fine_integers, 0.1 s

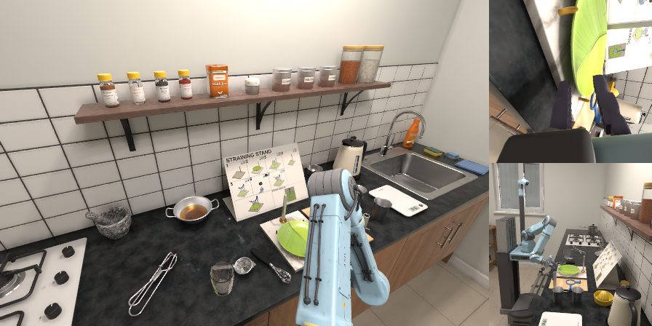R 388 -344 41, 90 2 -44, 44 3 90, 25. Base. Camera 22 145 731, 79 -38 -48, -43 -90 0
38787,-34404,4083,15077,15687,9540,2500,0,0,0

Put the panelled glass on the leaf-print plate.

37902,-32004,5564,14091,17379,8639,2500,1,26,0
